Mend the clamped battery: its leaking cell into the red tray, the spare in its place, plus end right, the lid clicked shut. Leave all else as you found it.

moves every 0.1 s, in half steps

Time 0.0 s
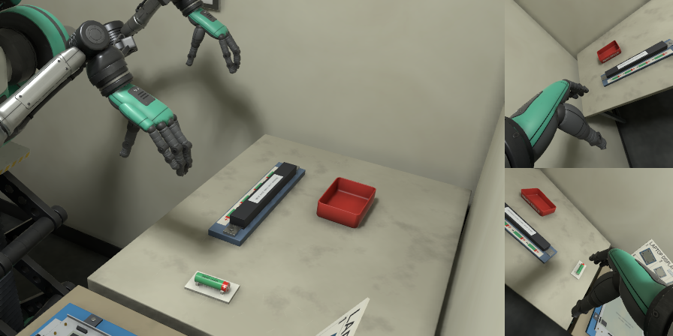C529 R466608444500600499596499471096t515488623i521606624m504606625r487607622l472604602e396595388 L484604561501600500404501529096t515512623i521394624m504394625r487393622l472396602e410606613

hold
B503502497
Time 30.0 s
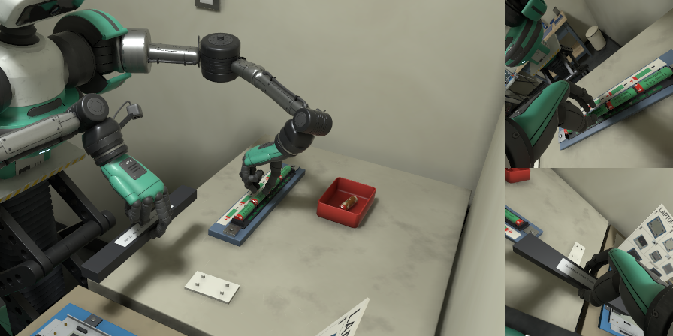C529 R464637432500600500588500453030t515522624i524567625m506567625r490543555l478542551e385593378 L516652490500600500589500454009t515465625i524441625m506442625r490460566l478461560e490592542

Lt500495500i500505500m500505500
Lt500495500i500505500m500505500
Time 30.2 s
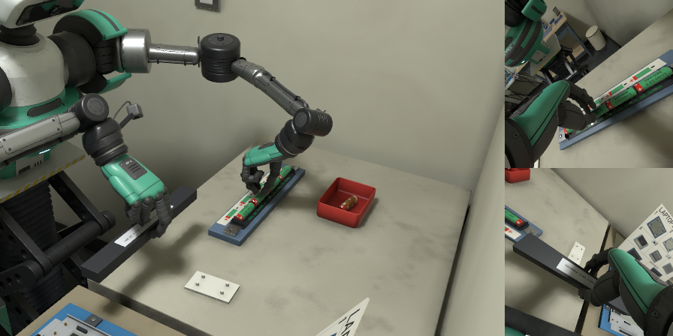C529 R464637432500600500588500453030t515522624i524567625m506567625r490543555l478542551e385593378 L516652490500600500589500454003t515462625i524443625m506445625r490460566l478461560e490592542

Lt500495500i500505500m500505500
Lt500498500i500502500m500501500
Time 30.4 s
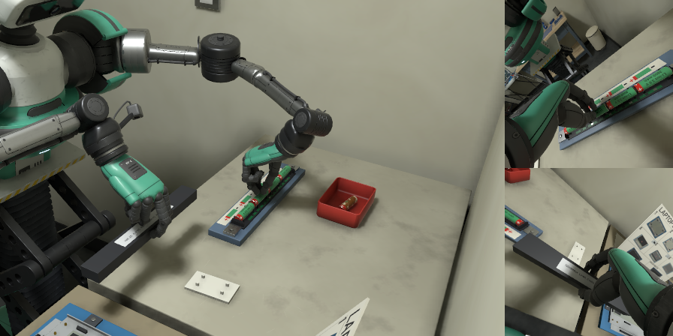C529 R464637432500600500588500453030t515522624i524567625m506567625r490543555l478542551e385593378 L516652490500600500589500454000t515459625i524447625m506448626r490460566l478461560e490592542

Lt501492497i499503499m500504498r500500499l500500499
L500502500t501483494i498507497m499508496r500500497l500500497
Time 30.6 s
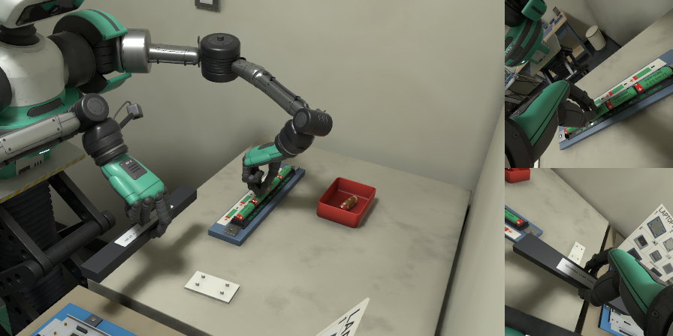C529 R464637432500600500588500453030t515522624i524567625m506567625r490543555l478542551e385593378 L516652490500600500589500454000t515457624i524448625m507449625r490460565l478461559e490592542

L500504500t503476489i497511495m499512493l501500497
L498506501t501484493i498507497m499508496r500500497l501499497
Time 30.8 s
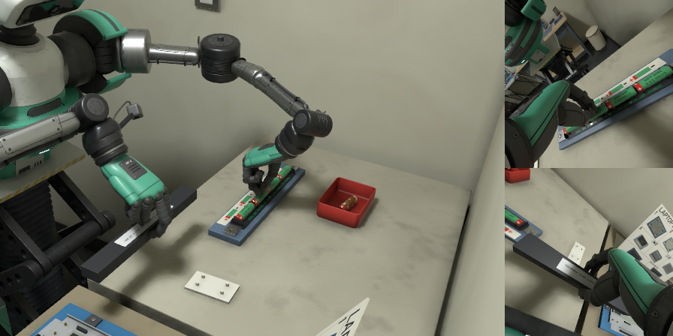C529 R464637432500600500588500453030t515522624i524567625m506567625r490543555l478542551e385593378 L516652490500600500589500454000t516455624i524448625m508450625r490460563l479460557e489592541

L498510501t500494498i499503499m499504499r500500497l501499498
L500514500t499499499i500501500m497500500r500500497l500500498
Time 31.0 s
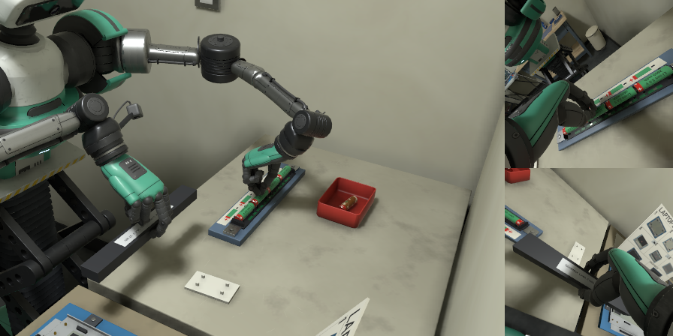C529 R464636432500600500588500453030t515522624i524567625m506567625r490543555l478542551e385593378 L516653491500600500589500454000t516456624i524448625m507451624r490460561l479460556e490592542

L500522500t500499499i500501500r500500497l500500498
L502526499r500499498
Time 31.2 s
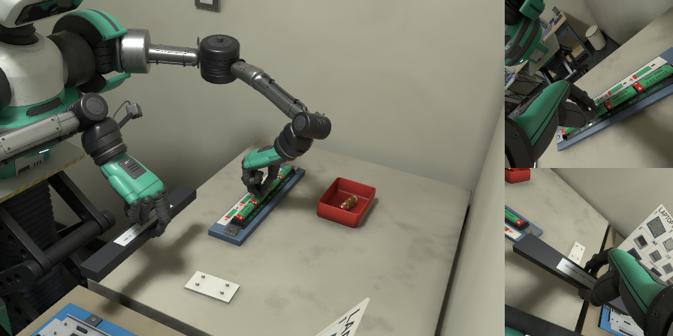C529 R463636432500600500588500453030t515522624i524567625m506567625r490543555l478542551e385593378 L516654491500600500589500454000t516457624i524448625m505451624r490460560l479460555e489593541

L502528499t500494498i499503499m500500501r500499500
L504530498m500500501l500500501
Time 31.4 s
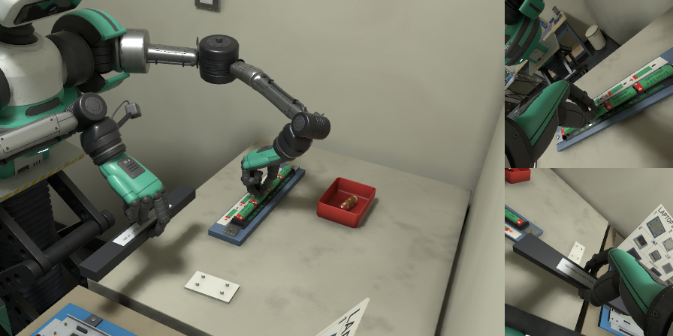C529 R463636432500600500588500453030t515522624i524567625m506567625r490543555l478542551e385593378 L516654491500600500589500454000t516457624i524448625m505452623r490459560l479460554e489593541

Lr500500502
Lt500493498l500500502
Lm501501501
hold
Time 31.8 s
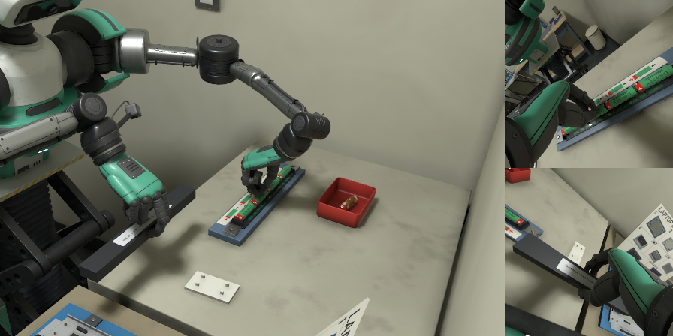C529 R463636432500600500588500453030t515522624i524567625m506567625r490543555l478542551e385593378 L516654491500600500589500454000t516457624i524447625m506452623r490459561l478460556e489593541

R510500504 L504524498t500495498i499502499m501499501r500500501l501501501
R516502513 L504510498t499504500i500495500m500491502r500500502l500500501
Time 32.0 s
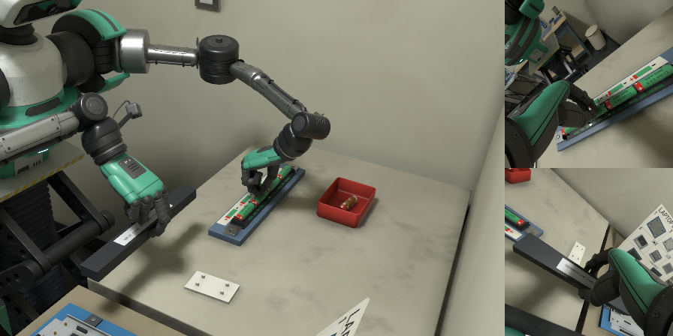C529 R464636432500600500588500453030t515522624i524567625m506567625r490543555l478542551e385593379 L516654491500600500589500454000t516457624i524447625m506452623r490459562l479460556e489593541

R529504529499500498500t502529491i498488497m499488496 L505486502t499514500i501488500m501482502r500501503l500500502
R544504549497500497500 L505450511t499518501i500486500m501480503r500501503l500500502e500472515
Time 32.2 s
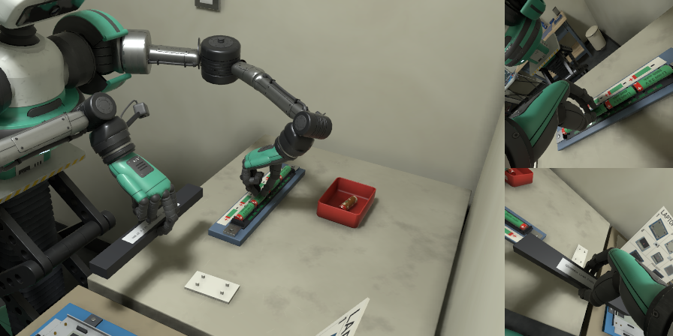C529 R468637436500600500588499453030t515522624i524567625m506567626r490543555l478542551e389593380 L516652491500600501589501454010t516465624i525439625m507440624r491460564l478460558e490593542

R555504568496500495500 L506434539i499489500m500486502e498454538
R561504578496500495500 L508450575i499495500r500500502e497460564
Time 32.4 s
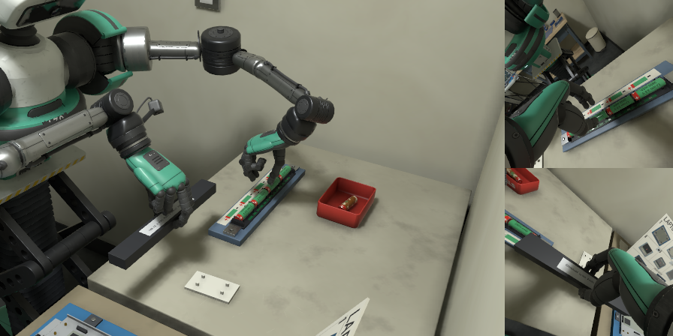C529 R474638443502600498588497453030t515522624i524568626m506568626r490543555l478542551e399593384 L517645496500600500589500454027t515474625i524432625m507432626r491460565l479460559e490588545

R565506583498500494500t502528491i499486496m500487495 L514474600m500499500l500501501e491472582
R570506583497500493500 L518488610e487480583
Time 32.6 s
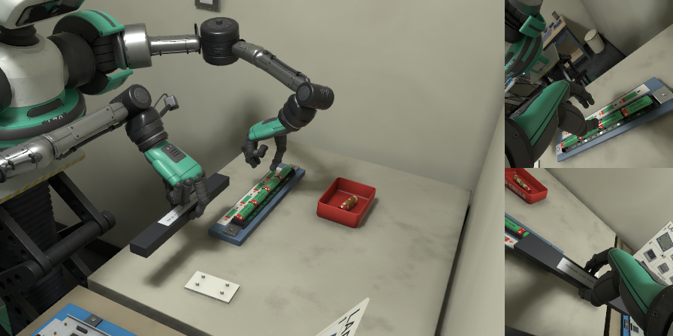C529 R481638452504600497588495453030t515522624i524568626m506568626r490543555l478542551e409594391 L519643507500600500589500454029t515475625i524432625m507431626r491460566l479461559e489586554

R570506583495500493500 L519488607e482478577
R567508582496500495500 L516490606500500500500e480480571
